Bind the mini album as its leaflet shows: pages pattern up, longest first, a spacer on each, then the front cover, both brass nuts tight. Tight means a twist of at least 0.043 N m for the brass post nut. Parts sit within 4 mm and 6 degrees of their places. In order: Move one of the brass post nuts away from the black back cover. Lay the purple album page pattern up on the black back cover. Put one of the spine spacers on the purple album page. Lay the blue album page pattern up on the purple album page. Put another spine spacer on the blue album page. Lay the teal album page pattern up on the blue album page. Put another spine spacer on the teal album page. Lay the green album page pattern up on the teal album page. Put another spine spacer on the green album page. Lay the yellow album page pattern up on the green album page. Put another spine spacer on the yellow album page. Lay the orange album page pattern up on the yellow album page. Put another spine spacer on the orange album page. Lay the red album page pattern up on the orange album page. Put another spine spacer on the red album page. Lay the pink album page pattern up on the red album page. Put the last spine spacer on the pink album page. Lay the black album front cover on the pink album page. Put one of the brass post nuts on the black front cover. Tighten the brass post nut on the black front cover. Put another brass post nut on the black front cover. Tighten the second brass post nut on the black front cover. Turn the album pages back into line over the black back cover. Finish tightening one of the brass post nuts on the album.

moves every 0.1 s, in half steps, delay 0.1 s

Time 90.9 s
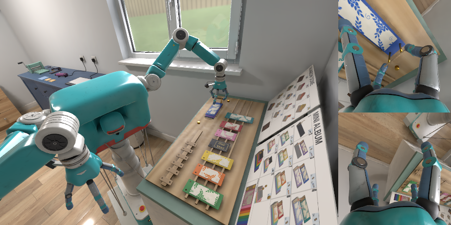C533 R432597314499600500580501560126t500427623i572500623m500572623r428500623e369576300 L561634483500600500417500555055t500536623i593500611m500468623r410500613e506540507

L502476502
L503476507
L506486511
L506498515
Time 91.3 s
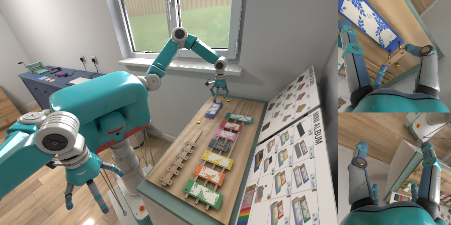C533 R432597314499600500580501560126t500427623i572500623m500572623r428500623e369576300 L562630484500600500417500555055t500536623i593500611m500468623r410500613e504539507

L504502511
hold
hold
hold
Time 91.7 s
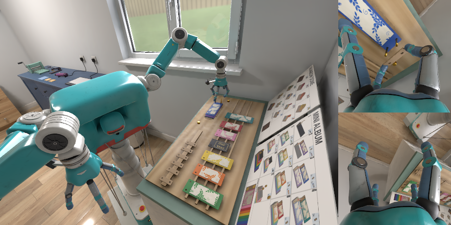C533 R432597314499600500580501560126t500427623i572500623m500572623r428500623e369576300 L563630486500600500417500555055t500536623i593500611m500468623r410500613e504539508

hold
hold
hold
L495498495
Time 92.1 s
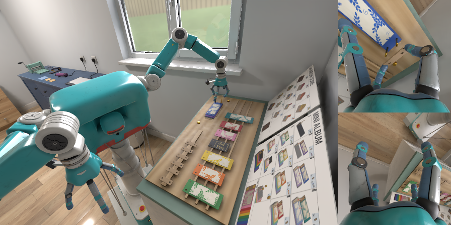C533 R432597314499600500580501560126t500427623i572500623m500572623r428500623e369576300 L563630486500600500417500555055t500536623i593500611m500468623r410500613e504539508

L490498488
L487500482
L487502482502500500500
L490504488
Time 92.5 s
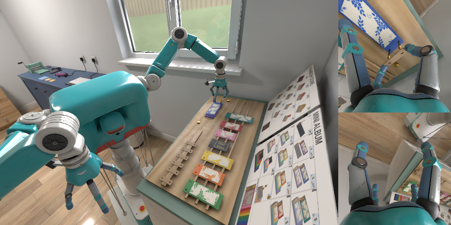C533 R432597314499600500580501560126t500427623i572500623m500572623r428500623e369576300 L561630483500600500417500555055t500536623i593500611m500468623r410500613e504539507

L495506495
L498506500
L500506500
hold
